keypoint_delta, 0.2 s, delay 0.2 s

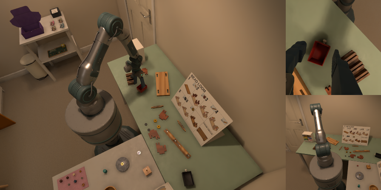R -168 1094 874, -13 98 -15, -78 0 63, 73. Base. Camera 1164, -8 82 56, 100 10 0

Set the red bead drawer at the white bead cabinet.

R506503490489500495503500511 B500500500
